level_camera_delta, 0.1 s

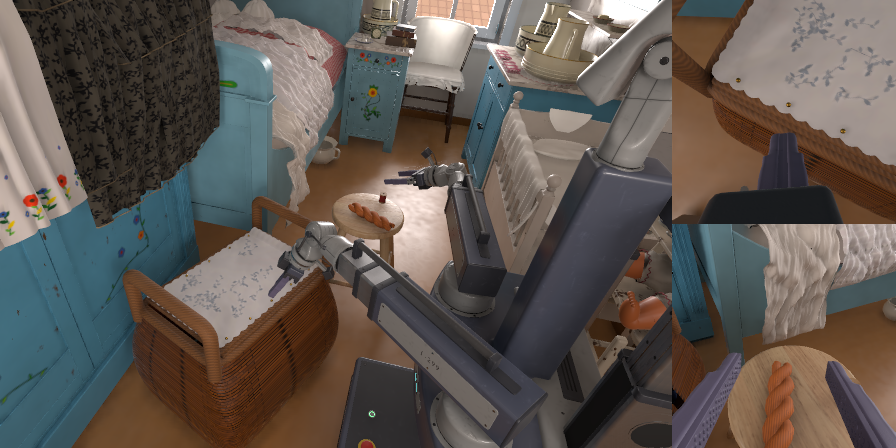R 274 727 1292, -67 45 59, 66 0 75, 74. L -91 829 807, -47 88 3, 6 0 100, 0. Camera 1404, 5 59 81, 100 -9 0

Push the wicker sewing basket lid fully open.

R500501500500500500500 L500501500500500500501
